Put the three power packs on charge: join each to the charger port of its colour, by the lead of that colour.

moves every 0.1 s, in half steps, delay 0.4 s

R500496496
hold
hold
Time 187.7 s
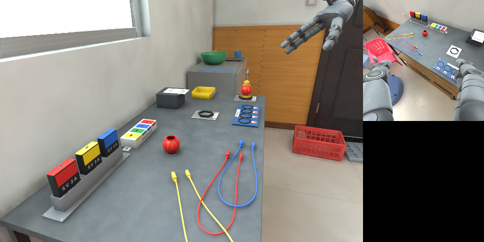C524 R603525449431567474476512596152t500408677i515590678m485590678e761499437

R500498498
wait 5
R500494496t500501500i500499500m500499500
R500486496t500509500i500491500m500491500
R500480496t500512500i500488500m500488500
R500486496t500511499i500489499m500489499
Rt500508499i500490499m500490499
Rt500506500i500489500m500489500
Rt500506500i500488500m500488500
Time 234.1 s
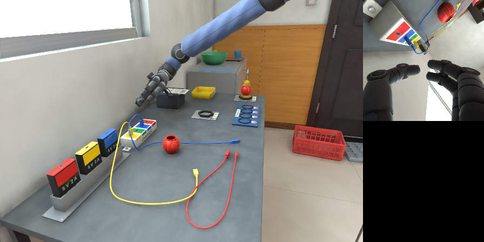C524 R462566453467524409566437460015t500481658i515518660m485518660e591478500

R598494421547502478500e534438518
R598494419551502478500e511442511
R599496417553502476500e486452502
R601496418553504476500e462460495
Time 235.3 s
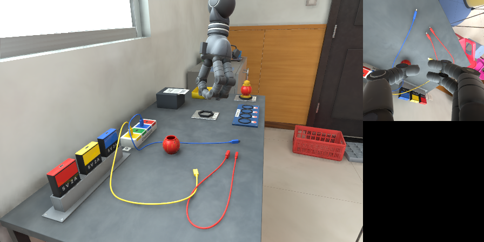C524 R521556409488596476540483410016t500480659i515518660m485518660e595442509

R514588484523502491500e399526421
R505572491515502494500e425496440
R502550496e458492463
R502532498502500500500
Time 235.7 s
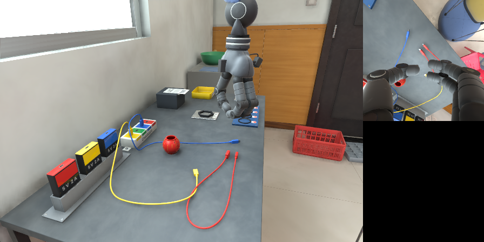C524 R533567400496600501537502407016t500480659i515518660m485518660e568446494

R502514500
hold
hold
hold
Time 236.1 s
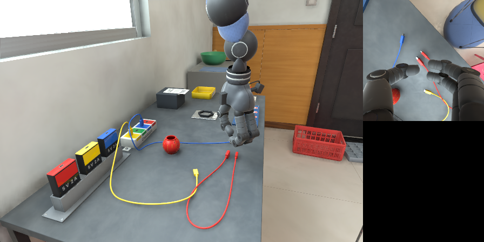C524 R535584398502599513535511407016t500480659i515518660m485518660e550448480

hold
R500498496
hold
hold
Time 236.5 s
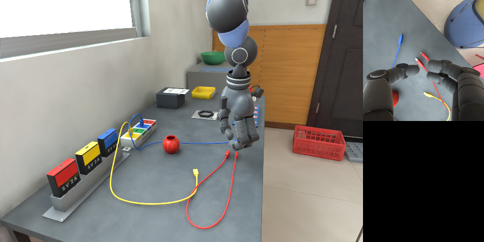C524 R535586398501599512536511407016t500480659i515518660m485518660e550449480

R494506497
R484518496
R477528493
R473534493
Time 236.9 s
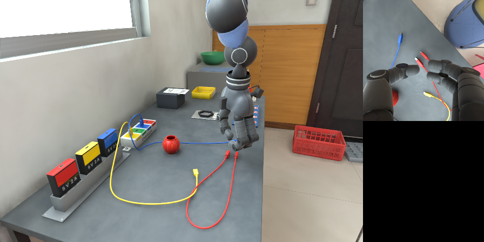C524 R535586398501599512536511407016t500480659i515518660m485518660e550450480

R478534495
R490530497
R498524496
R500518498
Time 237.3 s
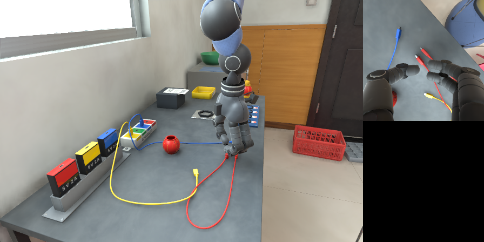C524 R531591398502599512536511407016t500480659i515518660m485518660e549452479

R500512498
R500510498
R502508498
R502506498
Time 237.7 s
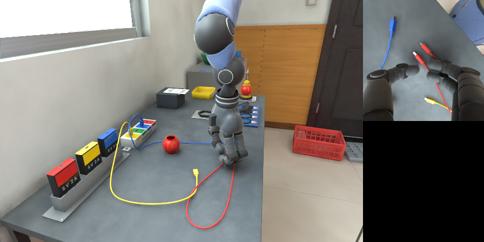C524 R528598397502599513536511407016t500480659i515518660m485518660e548457477

hold
hold
hold
Rt500505500i500494500m500497502
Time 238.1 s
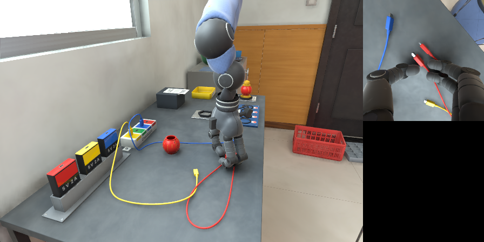C524 R528600397501599512536511407015t500480659i515518660m485517659e548459476

hold
Rt500505500i500494500m500502502
Rt500504500i500494500
Rt500504500i500494500
Rt500504500i500494500
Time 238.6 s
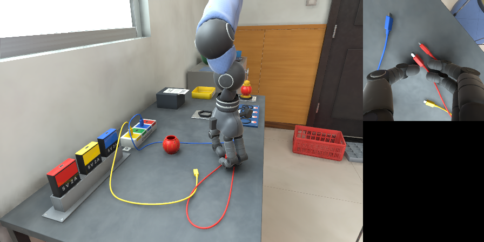C524 R528600397501599512536511407013t500481659i515517661m485516658e548460477

Rt500503497i500496497m500498500
Rt500511492i500489493m500490497
Rt500518486i500483488m500484493
Rt500518488i500483489m500486494
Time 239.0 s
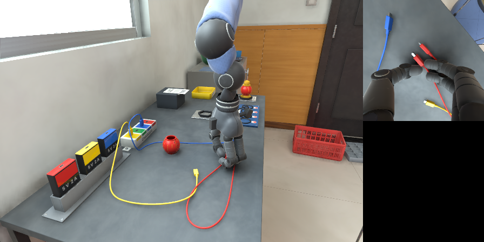C524 R528600397501599512536511407004t500487659i515510661m485516658e549460477

Rt500516490m500491496
Rt500514492i500484492m500496499
R500494498t500512493i500485493m500497499e496490498
R500486498t500510494i500487494m500498500e496486498
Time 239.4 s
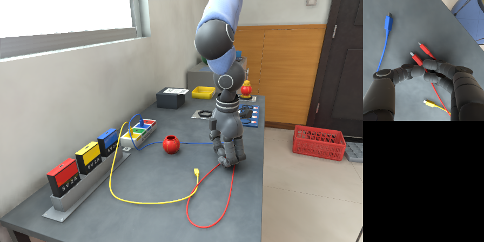C524 R528601397501599512536511407000t500492656i515507659m485508655e548460477

R502476496t500508495i500488494m500499500e502488502
R502468496t500507496i500489495m500500501
R502456498t500505498i500491497m500502502
R500444498t500503499i500493498m500503502
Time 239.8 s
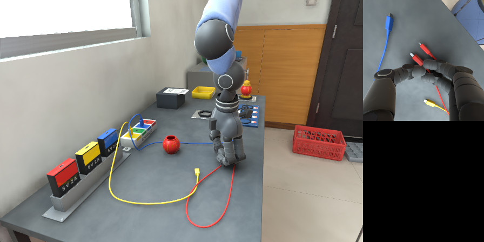C524 R528600397501599512536511407000t500493657i515508660m485505655e548459476

R500438498t500502499i500494498m500504502
R502438498502498498500m500502501
R500444496e498460504
R500460496e500470504
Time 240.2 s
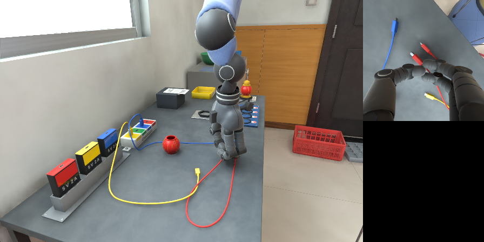C524 R528594397501599512536511407000t500493658i515507661m485506657e548455477

R500478498e502484502
R502490498
hold
hold
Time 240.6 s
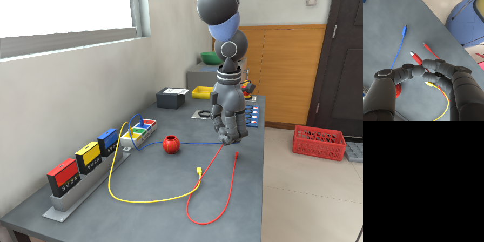C524 R528581397501599513537512408000t500492659i515507662m485509658e548446478

hold
hold
hold
hold
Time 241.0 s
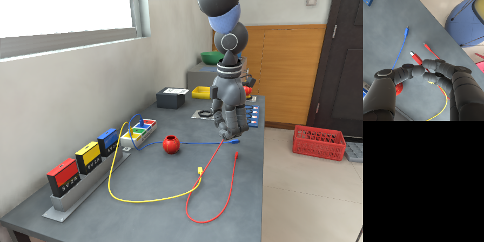C524 R528578397502599513537512408000t500492659i515507662m485509658e547443478

hold
hold
R500498498
hold
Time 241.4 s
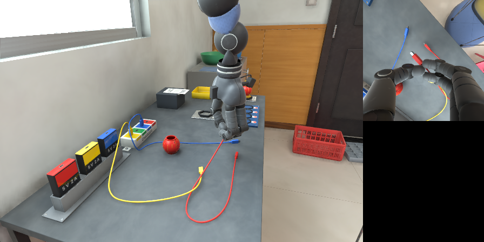C524 R528578397502599513537512408000t500492659i515507662m485509658e547443478

R500490498498500500500
R502476498496500502500
R502456498494500503500
R502438498490500503500
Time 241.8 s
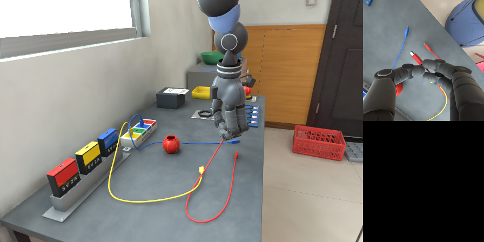C524 R528578397502599513537512408000t500492659i515507662m485509658e547443478

R500420500481498504500
R498402504473498507500e605450581
R490402517471496509500e626440588
R472414531469496508500e635454583
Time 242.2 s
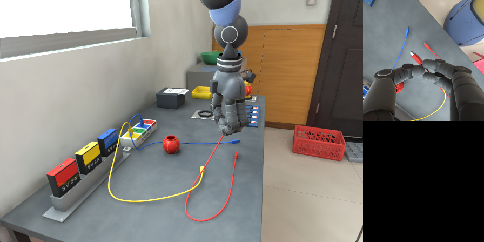C524 R528573397500599510536509407000t500492659i515507662m485509658e551441482

R459430539467496508500e640482575
R443454556463496510500e643508568
R427476570456496513500e640530557
R418486581452498514500
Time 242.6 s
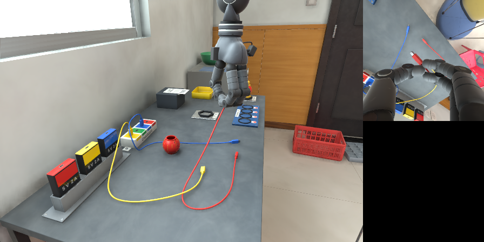C524 R527554399495600493538495408000t500492659i515507662m485509658e570429497

R417498585452498516500
R413502588449496518500
R413504588449496518500
R413504588451498520500e506546501
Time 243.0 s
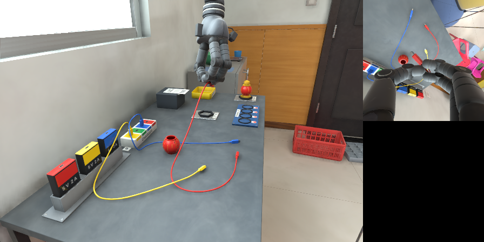C524 R514543410489593465542473414000t500492659i515506662m485509659e598428510

R413504586451498518500
R413504586454498517500
R415508586458500517500
R421532569462502516500
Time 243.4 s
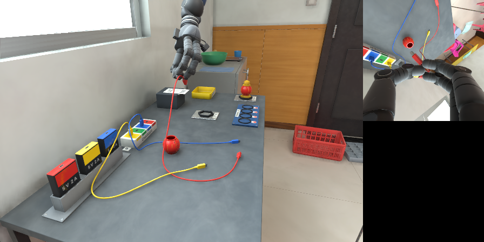C524 R495542429481572433549448430000t500492659i515506662m485509659e611439514

R434566544464500514500
R451588518471500511500
R468596502479502508500
R479586493487504506500
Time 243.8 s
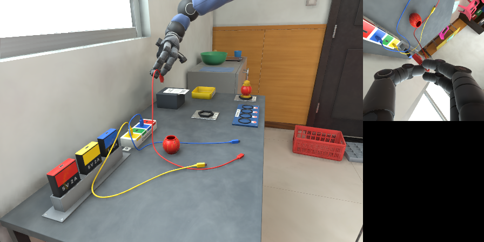C524 R476543448476543413558434452000t500492659i515506662m485509659e603450511

R485570490
R489550493
R491534495
R497518496
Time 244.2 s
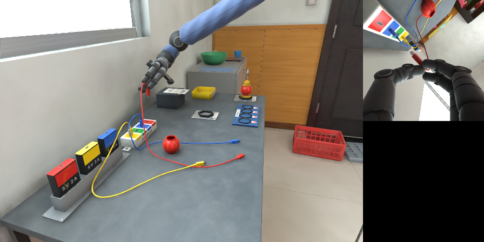C524 R464559455475521406564430467000t500492659i515506662m485509659e588472500

R500504496
hold
hold
hold
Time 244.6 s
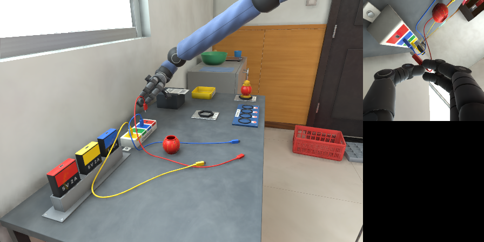C524 R461571454473518405564430468000t500492659i515506662m485509659e582482494

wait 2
R500510498
R500522496
R501526494498500502500
R502522498
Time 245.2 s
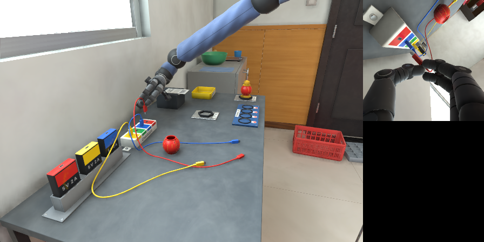C524 R461572454473518406564430468000t500492659i515506662m485509659e582483494

R502516498
R500510496
R502508496
R502506498
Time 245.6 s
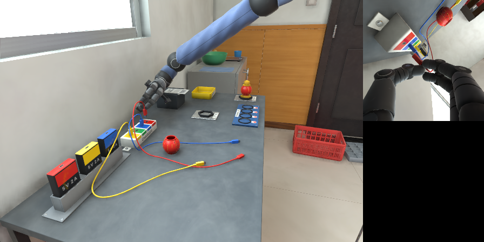C524 R461576454473518405564430469000t500492659i515506662m485509659e580486491

R502504498
R502504498502502500500
R502504500
R502504500502500498500
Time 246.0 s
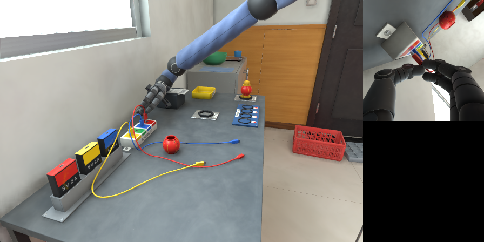C524 R461580453473517405565430469000t500492659i515506662m485509659e579488489

R502506500504500498500
R502508500504500498500
R504508498
R504508498502500498500
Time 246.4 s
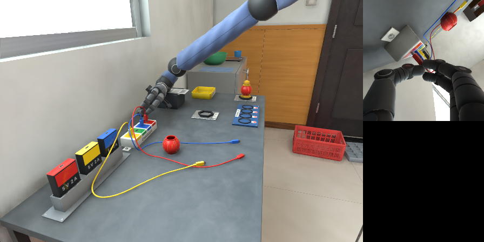C524 R461581454472518406564431468000t500492659i515507662m485509659e579489489

R502510498
R500508496
R502508496
R502510496
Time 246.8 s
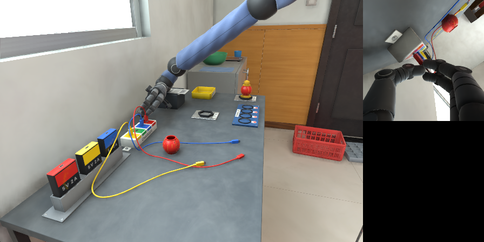C524 R461582454472520406564431466000t500493658i515508662m485509659e578488489

hold
hold
hold
R502508496
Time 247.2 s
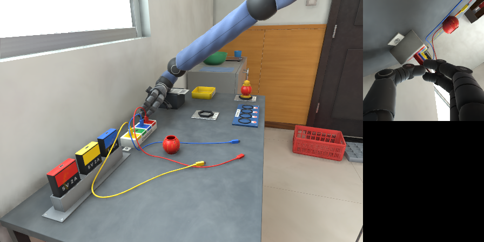C524 R461584455472521406563431466000t500493658i515508662m485509659e577489488

Rt500502498i500491497m500499500
hold
Rt500503497i500490496
hold
Rt500504497i500489496m500498499
hold
Rt500505496i500488495m500497498
R502504496
R504502497
R504498497t500506495i500487494m500497499
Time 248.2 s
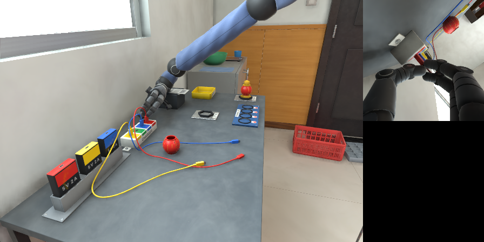C524 R461584455472521406563430466000t500494658i515510662m485508659e577489488

R504496497
R504494497t500504497i500490496m500499500
Rt500502498i500492497m500502501
R502494496
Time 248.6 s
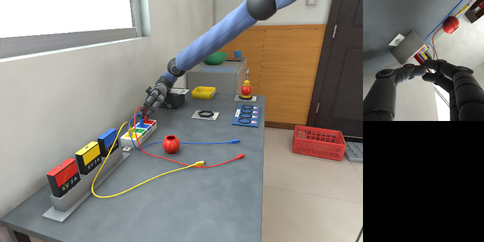C524 R461584455472521406563430466000t500494658i515509662m485508658e577489488

hold
hold
Rt500503498
Rt500499499i500498498m500503501
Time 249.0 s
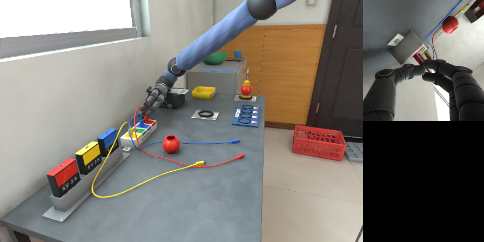C524 R461583455472521406563430466000t500493659i515508662m485508659e578488489

Rt500492500i500506499m500507501
Rt500487501i500512499m500510501
Rt500488501i500513499
Rt500493500i500508500
Ri500503500
Rt500499499
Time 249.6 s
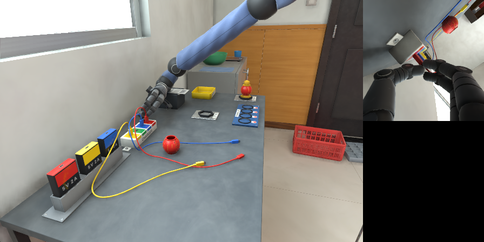C524 R461583454472521406563431466000t500490658i515508661m485511659e578488489

hold
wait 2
R505488511t500501500i500499500
R509476523
R514458538
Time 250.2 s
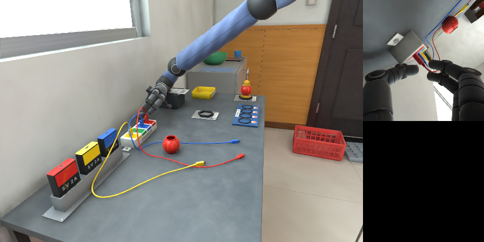C524 R461583455472521406563431466018t500478658i515520660m485519660e578488489

R517440538
R520414521504500497500
R525396493511500491500
R547410463518502486500
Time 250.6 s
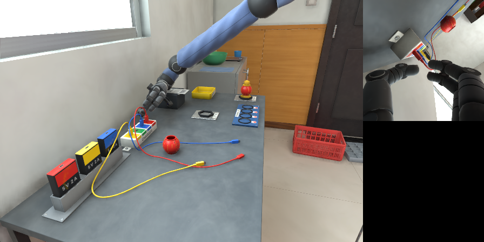C524 R462580458472521406563431466017t500479658i515519660m485519660e579487490

R570436440522502483500e583436548
R588462426527504479500
R597480417531506476500
R601490412536508472500
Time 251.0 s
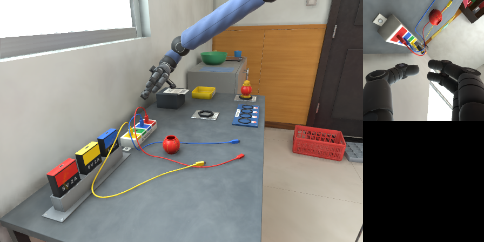C524 R467562461472527408560430461017t500479658i515519660m485519660e588472501

R604494410540508471500
R602494410542510469500e537456513
R602494408544514469500e515462508
R602496408544516471500e494466503
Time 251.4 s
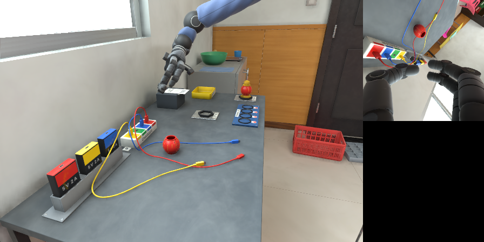C524 R486555445474551418546431443017t500479658i515519660m485519660e610459512

R602498410544516471500
R602496410544516473500
R600498409543516475500
R589514418539516481500e381484465
